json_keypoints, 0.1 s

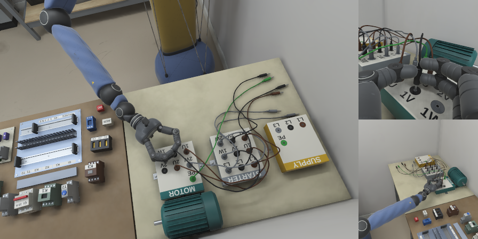R 996 -310 94, 85 52 -4, 52 -85 9, 3, tips 0 -13 157, 15 12 159, -15 13 159. Camera 1202 -289 846, -40 4 -92, 31 95 -9
{"arm": {"points": [893.4, -372.2, 98.5, 989.8, -300.0, 92.8, 1001.7, -319.3, 94.8], "thumb": [0.0, -12.7, 157.3], "index": [15.2, 11.9, 158.8], "middle": [-15.2, 13.2, 159.3]}}

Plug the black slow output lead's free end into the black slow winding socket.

{"arm": {"points": [891.8, -373.0, 95.9, 988.9, -302.0, 90.3, 999.4, -319.0, 92.0], "thumb": [0.0, 2.5, 147.3], "index": [15.2, -0.9, 151.2], "middle": [-15.2, -1.3, 151.4]}}
